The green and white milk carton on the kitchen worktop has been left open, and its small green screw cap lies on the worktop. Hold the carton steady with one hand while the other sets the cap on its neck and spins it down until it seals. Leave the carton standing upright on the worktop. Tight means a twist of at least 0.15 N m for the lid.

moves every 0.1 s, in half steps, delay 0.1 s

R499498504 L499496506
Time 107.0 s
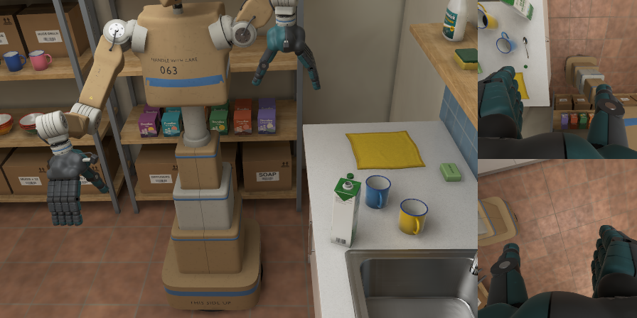C535 R362729531518597481466488407156t500404681i543593684m514593684r486593684l457593684e346701618 L527661593500600499400500505156t500597680i543407683m514407683r486407683l457407683e545580674

L497498505
R498496502 L492502501499496504500
L481508497496492513500
L472514491495486519500
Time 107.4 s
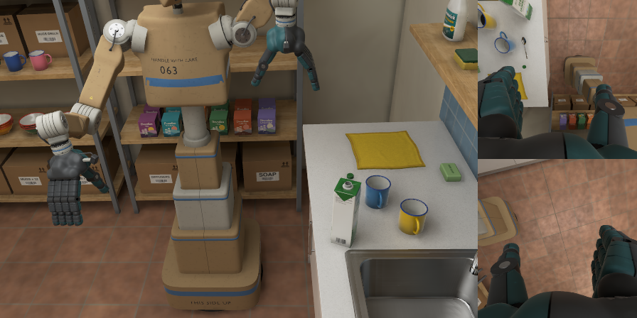C535 R362729531518597481466488407156t500404681i543593684m514593684r486593684l457593684e346701618 L526662592497600499400497503156t500597680i543407683m514407683r486407683l457407683e545580674

L463518487495480527500
L452518480492474536500
L442516474494468544500
L437512469495460552500
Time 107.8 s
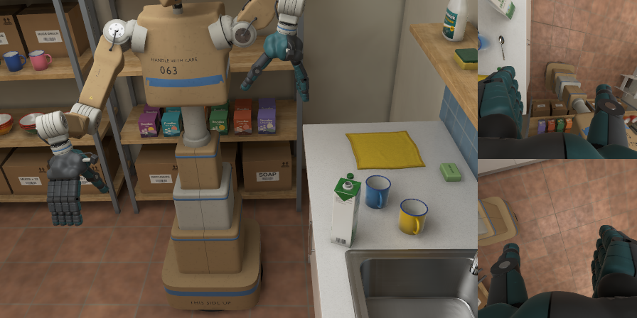C535 R362729531518597481466488407156t500404681i543593684m514593684r486593684l457593684e346701618 L516667587475597493404474487156t500597680i543407683m514407683r486407683l457407683e552586673

L434506461498452557500
L437498457503446562500
L446490451508440568500
L457482445514434575500
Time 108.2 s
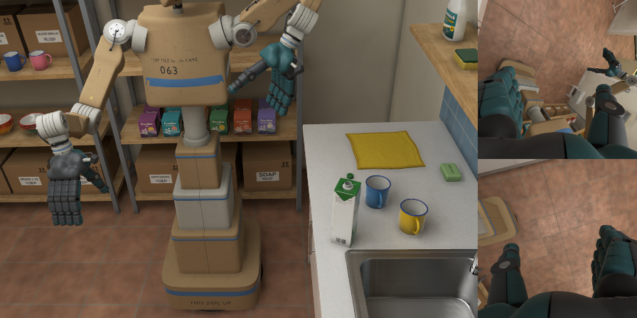C535 R362729531518597481466488407156t500404681i543593684m514593684r486593684l457593684e346701618 L502668576441578478435438455156t500597680i543407683m514407683r486407683l457407683e561596670

L477476441521430580500
L499478439527428582500
L521484439534426585500
L542496441543426588500e536594510
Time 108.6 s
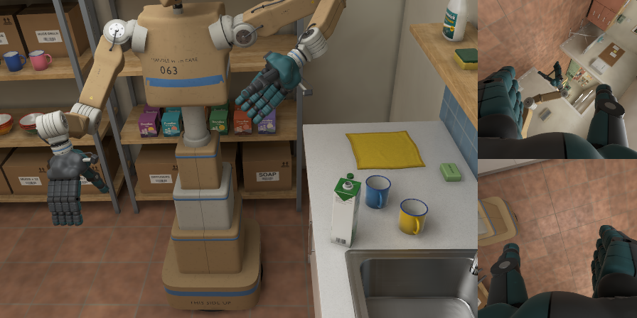C535 R362729531518597481466488407156t500404681i543593684m514593684r486593684l457593684e346701618 L498664560423542452510434426156t500597680i543407683m514407683r486407683l457407683e573615670

L562512448547428589500
L575532456551430588500
L583552466555434589500
L584574482557438587500
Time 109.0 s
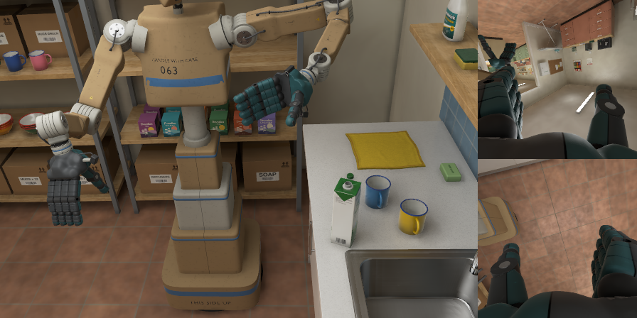C535 R362729531518597481466488407156t500404681i543593684m514593684r486593684l457593684e345701618 L512669546438517424577495436156t500597680i543407683m514407683r486407683l457407683e580635673

L579592498556442585500
L565606512558446581500
L552614527557450577500
L536614538554456569500
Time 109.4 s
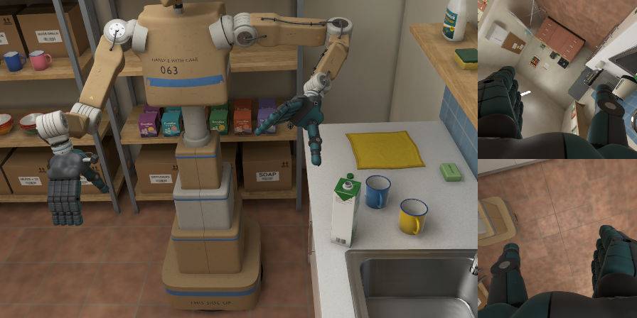C535 R362729531518597481466488407156t500404681i543593684m514593684r486593684l457593684e345701618 L529692543462522410574566485156t500597680i543407683m514407683r486407683l457407683e582660679

L521608547550460564500
L508598551547466558500
L497588551544472549500
L491574549536478542500
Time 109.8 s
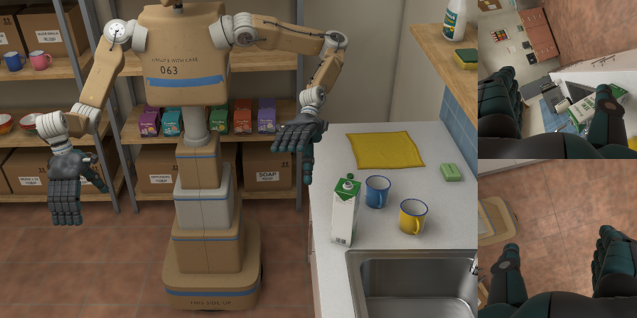C535 R362729531518597481466488407156t500404681i543593684m514593684r486593684l457593684e345701618 L533718551474540412532589532156t500597680i543407683m514407683r486407683l457407683e579675686

L487558541531482535500
L486542533525486526500
L488528525517492517500
L493512516510496508500
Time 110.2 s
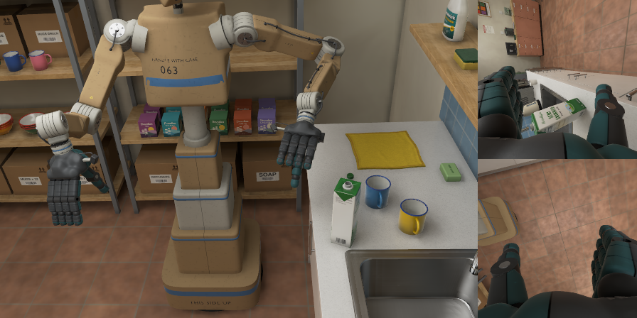C535 R362729531518597481466488407156t500404681i543593684m514593684r486593684l457593684e346701618 L531731559473552419504585553156t500597680i543407683m514407683r486407683l457407683e576683690

L498500509
L497496505500500500500
L499496504500500500500
hold
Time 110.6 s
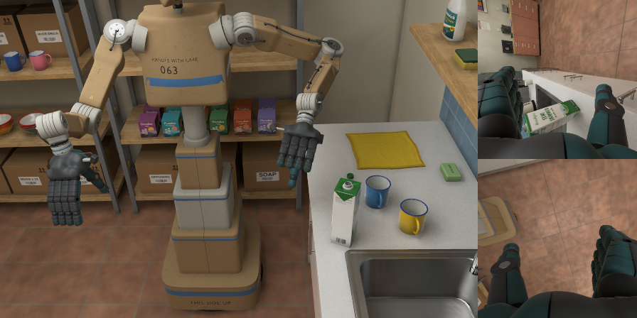C535 R362729531518597481466488407156t500404681i543593684m514593684r486593684l457593684e346701618 L530733560473553420501583555156t500597680i543407683m514407683r486407683l457407683e576684691

L501492504t500497500i500503500m500503500r500503500l500503500
L508488499503496506500t500491500i500508500m500508500r500508500l500508500
L519480492508492513500t500488500i500512500m500512500r500512500l500512500
L536468485514486522500t500489500i500511500m500511500r500511500l500511500
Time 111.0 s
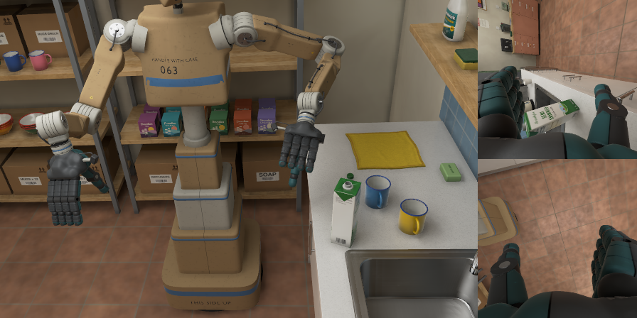C535 R362729531518597481466488407156t500404681i543593684m514593684r486593684l457593684e346701618 L532731559473554421497582557153t500591681i543412684m514412684r486412684l457412684e577682690

L555456478520478531500t500490500i500511500m500511500r500511500l500511500
L569448467526470540500t500490500i500511500m500511500r500511500l500511500
L578446461531464545500t500490499i500511499m500511499r500511499l500511499
L581448456534460551500t500491499i500511500m500511500r500511500l500511500
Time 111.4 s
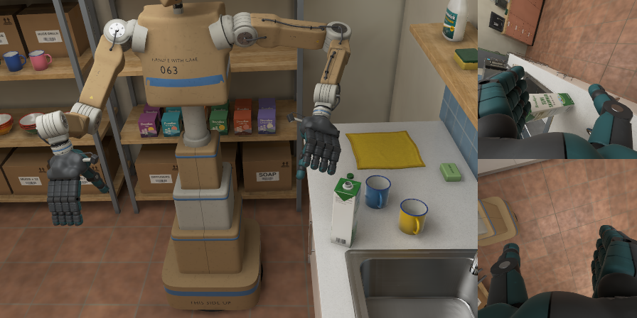C535 R362729531518597481466488407156t500404681i543593684m514593684r486593684l457593684e346701618 L545723553472561426466566567126t500579681i543427684m514427684r486427684l457427684e581665683

L579450455534458551500t500491499i500510500m500510500r500510500l500510500
L575458456533458549500t500490499i500505500m500505500r500505500l500505500
L569466457533460545500t500496500i500504500m500504500r500504500l500504500
L556476463527464536500t500495500i500502500m500502500r500502500l500502500
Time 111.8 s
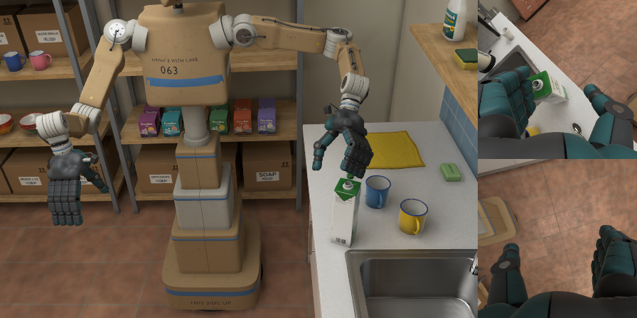C535 R362729531518597481466488407156t500404681i543593684m514593684r486593684l457593684e345701618 L563714542469569435426526562105t500568680i543437684m514437684r486437684l457437684e580666671

L542482472521470527500t500497500
L527486483515478517500t500492500i500503500m500503500r500503500l500503500
L517490493510486508500t500499500i500501500m500501500r500501500l500501500
L508494499504494501500t500499500
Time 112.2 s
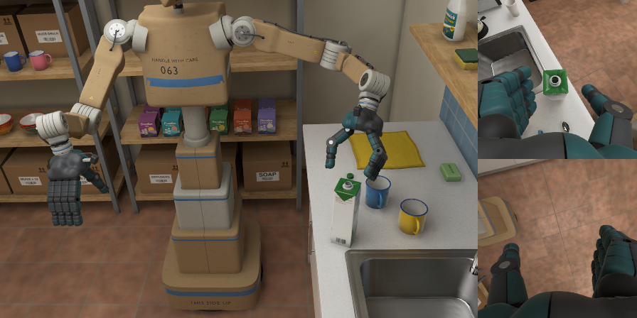C535 R362729531518597481466488407156t500404681i543593684m514593684r486593684l457593684e345701618 L572710535467573440413501549099t500564680i543439684m514439684r486439684l457439684e577672658

L501496504500498500500t500501500i500499500m500499500r500499500l500499500
hold
hold
hold
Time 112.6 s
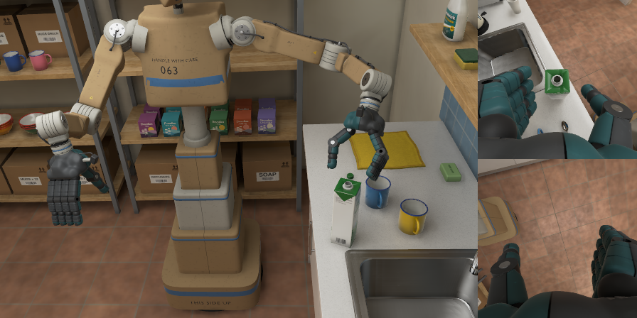C535 R362729531518597481466488407156t500404681i543593684m514593684r486593684l457593684e345701618 L573710535468573440412500547099t500564680i543439684m514439684r486439684l457439684e576672656

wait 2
L497492507
hold
L497492507
hold
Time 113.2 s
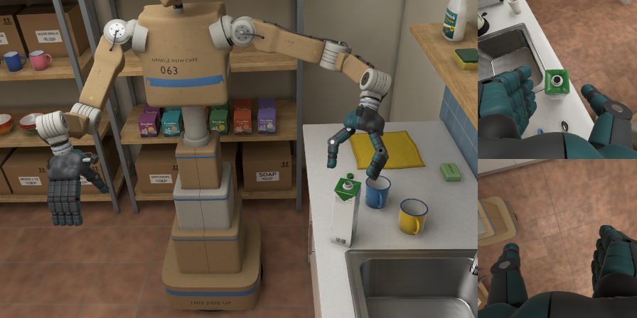C535 R362729531518597481466488407156t500404681i543593684m514593684r486593684l457593684e345701618 L573710535468573440412500547099t500564680i543439684m514439684r486439684l457439684e576672657

hold
hold
L496506501
L495520497
L490540490
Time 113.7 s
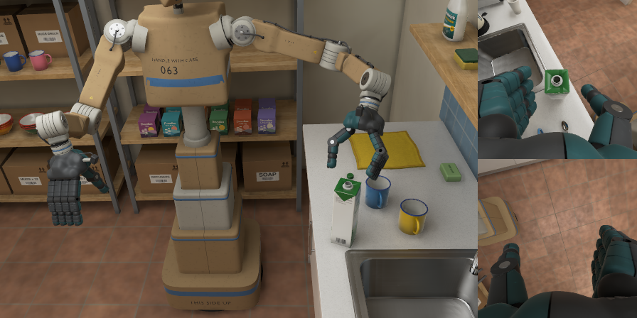C535 R362729531518597481466488407156t500404681i543593684m514593684r486593684l457593684e345701618 L572711535468573440412500547099t500564680i543439684m514439684r486439684l457439684e576673657

L487554484500498498500t500497500i500503500m500503500r500503500l500503500
L484562481t500492500i500508500m500508500r500508500l500508500
L487560482498498500500t500488500i500512500m500512500r500512500l500512500
L489552486498498500500t500499500i500500499m500500499r500500499l500500499
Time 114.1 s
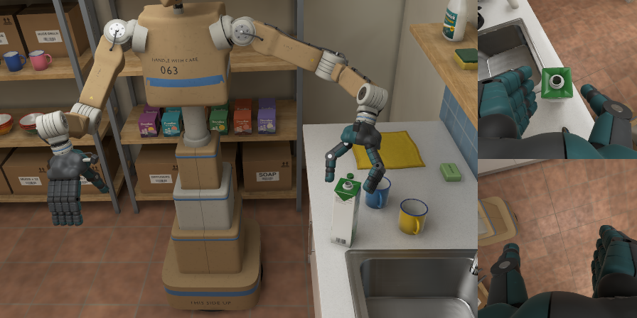C535 R362729531518597481466488407156t500404681i543593684m514593684r486593684l457593684e345701618 L570723531468573440412500547094t500562680i543442684m514442684r486442684l457442684e572682653

L492538491t500493500i500502500m500502500r500502500l500502500
L493524495500498498500t500498500i500503500m500503500r500503500l500503500
L496514499t500495500i500505500m500505500r500505500l500505500
L496504501t500496500i500505500m500505500r500505500l500505500
